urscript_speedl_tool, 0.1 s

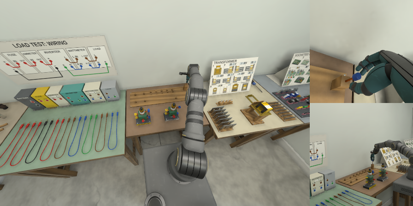R 288 598 718, 0 100 0, 36 0 93, 27, tips 13 19 104, 20 59 105, 5 59 105. Base. Head -10 52. Camera 711, 0 79 61, 100 0 0

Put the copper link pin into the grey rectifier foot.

speedl(in_tool([0.000, 0.000, 0.000, 0.00, 0.00, 0.00]), a=5)
rq_move(172)
set_thumb([-0.006, 0.019, 0.005])
set_index([-0.010, -0.012, 0.005])
set_middle([-0.010, -0.015, 0.005])
set_base([0.000, 0.000, 0.00])
set_head([0.00, 0.00])
